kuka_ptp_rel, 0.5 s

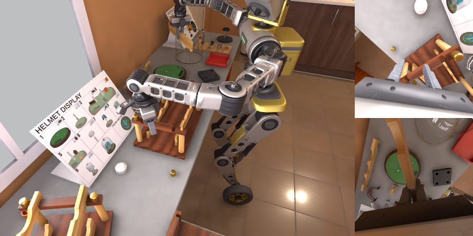R joints 100 69 -86 106 -83 100 104, 410 -333 250, 1 1 -100, -91 -41 -1, 12. L joints 92 55 -89 70 -86 99 -143, 495 389 195, -12 -5 -99, 36 -93 0, 49. Torso joints 405. Base. Camera 374 987 785, 3 -74 -67, -100 -4 0

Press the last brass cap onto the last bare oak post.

R: PTP_REL {A1 0.02, A2 -0.01, A3 0.00, A4 0.04, A5 0.01, A6 0.02, A7 0.05}
R: GRIP(0.0)
L: PTP_REL {A1 -9.59, A2 10.49, A3 -1.63, A4 1.78, A5 1.88, A6 -6.15, A7 -4.18}
